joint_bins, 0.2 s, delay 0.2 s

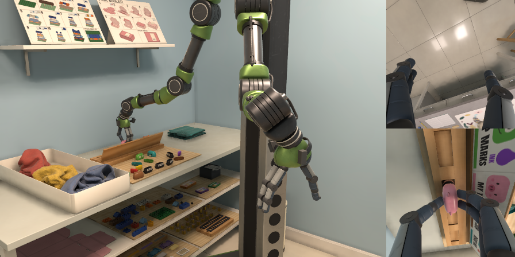R joints 47 18 58 -9 -40 -165, 433 -617 85, -3 5 -100, -54 84 6, 20, tips 0 -20 144, 12 18 147, -12 18 147. L joints 65 32 67 -39 -113 -76, 254 740 270, 0 0 -100, -100 0 0, 126, tips 0 75 145, 12 -74 147, -12 -74 147. Torso joints 815. Base. Camera 732 1392 632, -33 -92 -23, -94 34 -1

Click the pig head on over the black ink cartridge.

128 133 113 126 137 132 11 128 128 128 128 128 128 128 128 128 128 128 129 128 127 128 255 128 128 128 128 128 128 128 128 128 128 128 128 128
